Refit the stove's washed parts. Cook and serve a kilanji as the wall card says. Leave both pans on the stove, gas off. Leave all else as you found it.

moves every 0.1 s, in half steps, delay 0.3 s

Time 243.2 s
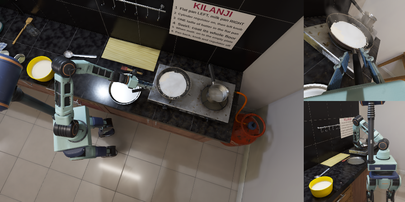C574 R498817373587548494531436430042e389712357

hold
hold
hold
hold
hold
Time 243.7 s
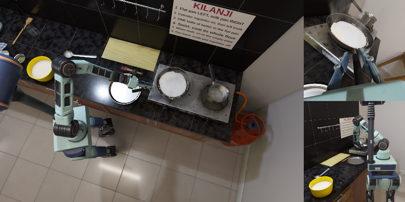C574 R498817373587548494531436430042e389712357

hold
hold
hold
hold
hold
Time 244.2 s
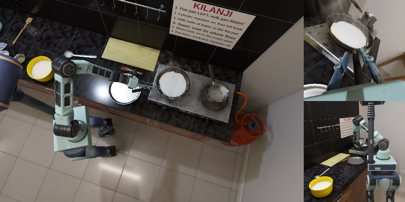C574 R498817373587548494531436430042e389712357

hold
hold
hold
hold
hold
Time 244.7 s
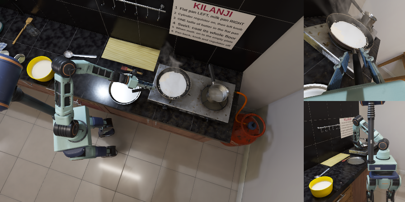C574 R498817373587548494531436430042e389712357

hold
hold
hold
hold
hold
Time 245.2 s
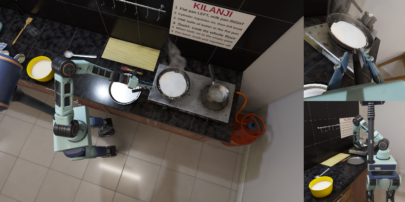C574 R498817373587548494531436430042e389712357

hold
hold
hold
hold
hold
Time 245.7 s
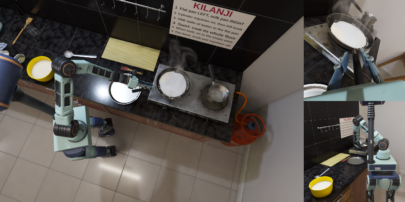C574 R498817373587548494531436430042e389712357

hold
hold
hold
hold
hold
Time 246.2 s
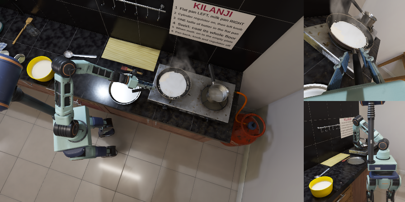C574 R498817373587548494531436430042e389712357

hold
hold
hold
hold
hold
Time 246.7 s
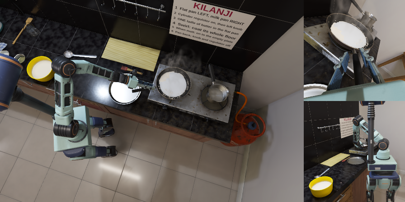C574 R498817373587548494531436430042e389712357

hold
hold
hold
hold
hold
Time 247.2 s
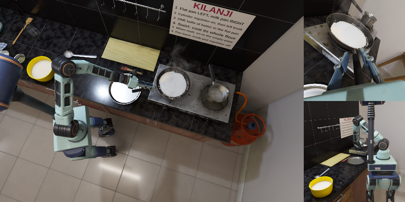C574 R498817373587548494531436430042e389712357

hold
hold
hold
hold
hold
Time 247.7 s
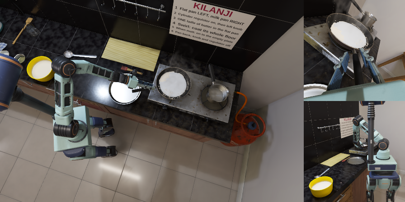C574 R498817373587548494531436430042e389712357

hold
hold
hold
hold
hold
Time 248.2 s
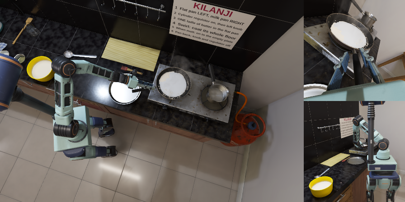C574 R498817373587548494531436430042e389712357

hold
hold
hold
hold
hold
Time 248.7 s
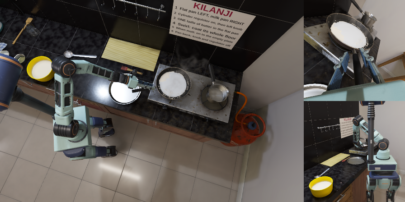C574 R498817373587548494531436430042e389712357

hold
hold
hold
hold
hold
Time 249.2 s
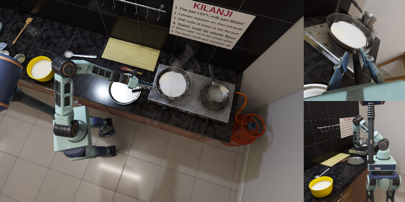C574 R498817373587548494531436430042e389712357

hold
hold
hold
hold
hold
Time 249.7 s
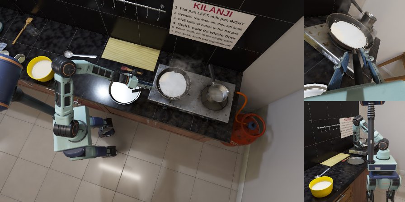C574 R498817373587548494531436430042e389712357

hold
hold
hold
hold
hold
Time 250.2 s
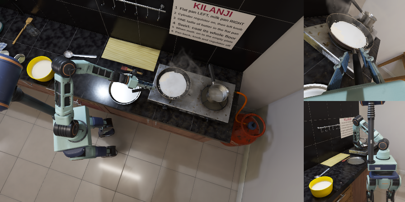C574 R498817373587548494531436430042e389712357

hold
hold
hold
hold
hold
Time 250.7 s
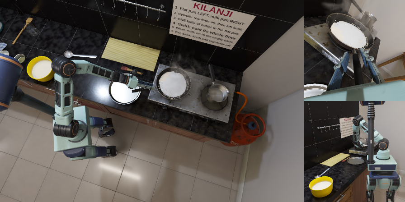C574 R498817373587548494531436430042e389712357

hold
hold
hold
hold
hold
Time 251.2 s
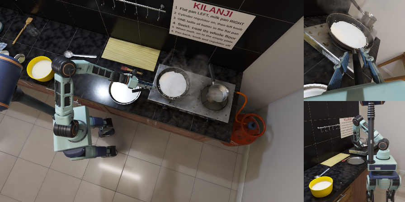C574 R498817373587548494531436430042e389712357

hold
hold
hold
hold
hold
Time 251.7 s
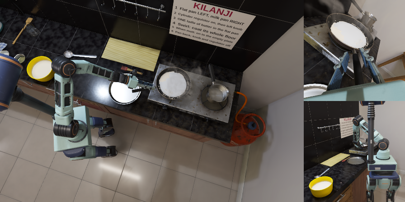C574 R498817373587548494531436430042e389712357

hold
hold
hold
hold
hold
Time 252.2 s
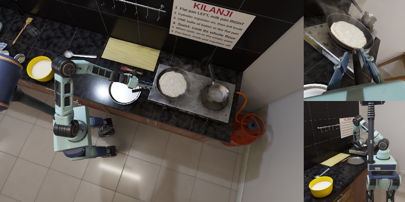C574 R498817373587548494531436430042e389712357

hold
hold
hold
R506506495501504502500
R511510488503508503460
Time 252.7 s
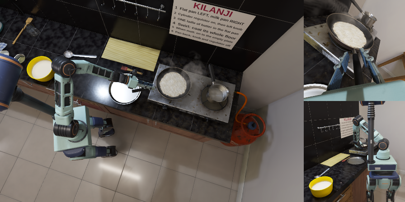C574 R498817373587548494531436430042e389712357

R508508491501506502460
R503502497500502500461
hold
hold
hold
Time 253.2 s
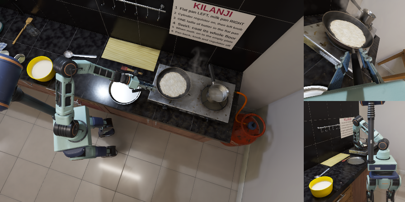C574 R499819372587549491529437428023e390713358

hold
hold
hold
hold
hold
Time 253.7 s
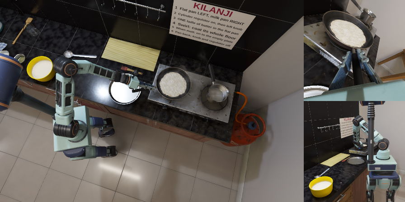C574 R499819372586549492529437428021e390713358

hold
R496470501
R484446508502504499500
R452446527503508497500
R420462548505510493500
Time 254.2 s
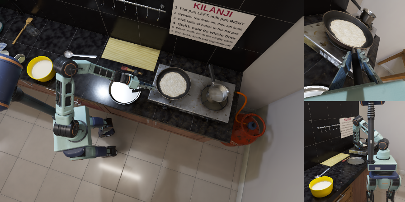C574 R499819372586550491529437428021e390711357

R397482561505510491500
R392494560506512492500
R392502560505512493500
R395502561505512493500
R390502562506512492500
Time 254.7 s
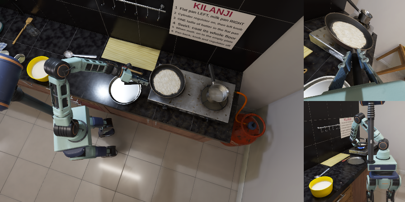C574 R481810382585550484522439424021e381706353

R390502562506510492500
R390502562506510492500e449538529
R393502562505512493500e450542531
R395502561505512493500
R393504559506512492500
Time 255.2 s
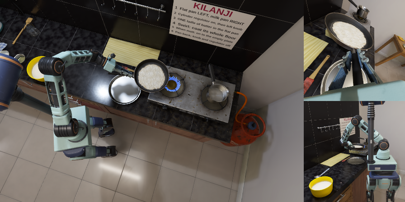C574 R452811398583550474510442419021e371713359

R393512559506510492500
R401520556505510493500
R425522544503508495500
R447520530502504493500
R473510514502500493500
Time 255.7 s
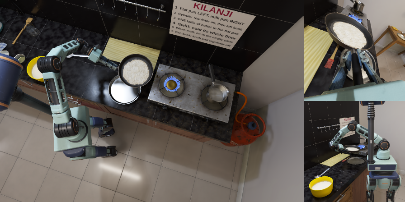C574 R423814414579550466498446416021e362727368

hold
hold
R502496499499502493500
R500496500498502491500
R500496500498500491500
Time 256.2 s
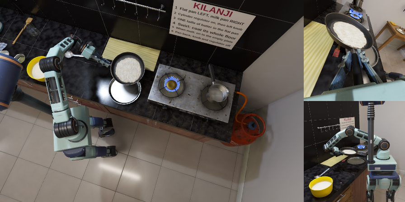C574 R413818420578551464495448415021e359733371

hold
R500496500502500493500
R503496500512504490500
R507494499524508485500
R510494500537512482500
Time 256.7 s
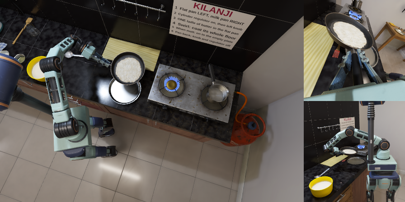C574 R414818420579549464494448415021e359734371

R513494500548516479500
R514492499551518477500
R513492497551518477500
R511494494552516475500e468488483
R508496491551516474500e459494482
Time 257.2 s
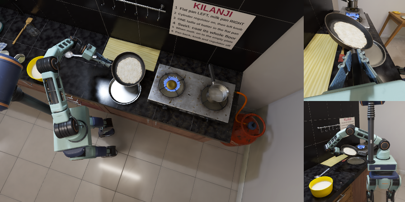C574 R416817420581551472479480404021e356729368

R503498482548518471500e452506485
R501500479546518468500e449516488
R497500474547518466500e455520493
R495500475546518468500e476518499
R494500474540516470500e493514504
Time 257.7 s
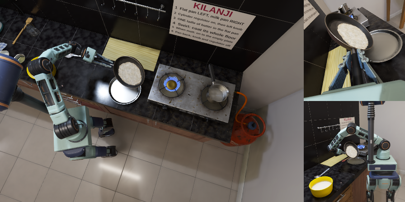C574 R419817417587545482465532412021e346727364

R492502478530510473500e499512506
R488500476527508476500e495512504
R487500477527508476500e490516503
R485500479522506477500e491518505
R488500482516506479500e497516505
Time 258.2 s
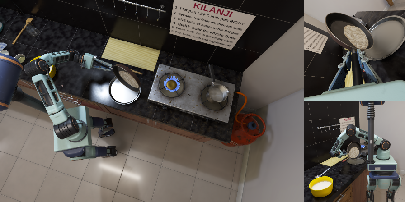C574 R417818411594529485468570437021e343730364

R494500489510504487500e498512504
Re498504501
hold
hold
hold
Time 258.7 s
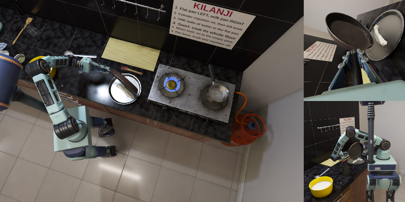C574 R414818407597519485476584452021e342733365

hold
hold
hold
R506480511487498503500
R515464521473494512500
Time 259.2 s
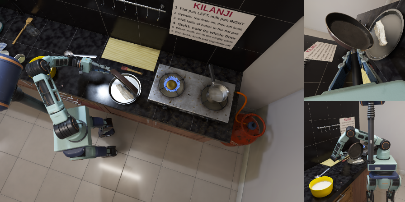C574 R414818407597519485475584452021e343733365

R532452526461490519500
R545452520454488522500
R567460500448484519500
R586474476445480514500
R601488456442478509500
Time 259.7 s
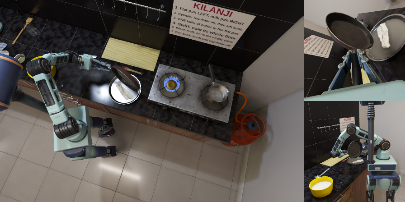C574 R419811411595529485469568434021e352722363

R607494448441476504500
R608496442441476504500
R608496442443476506500
R608496442444478504500e549478483
R609498444443478503500e544482487
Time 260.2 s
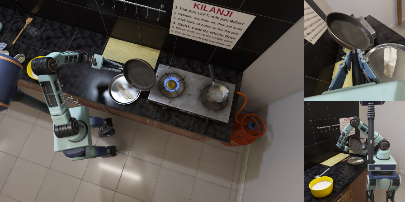C574 R444807402593536490482521404021e368710357

R609502444441476504500e548490492
R609504444443476503500e547496495
R609508444446478503500e547506500
R605512448447478502500e546512506
R588516456454482501500e540518514
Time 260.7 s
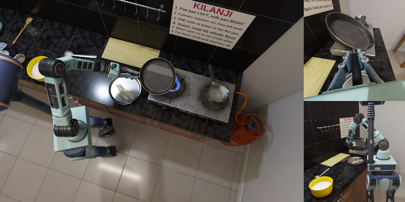C574 R474808386591541494509467406021e383705352

R569520464465486498500e531522519
R537526482482494497500e519526523
R512532495495500497500e510526525
R500526503502500499500e504518517
R500518503504498505529e501508507
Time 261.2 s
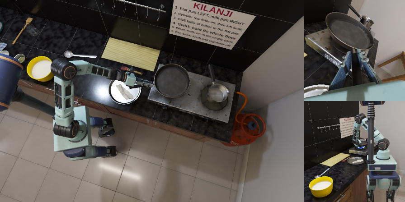C574 R498813374589545494529434431021e394709353

R500508500505500503500
hold
hold
hold
hold
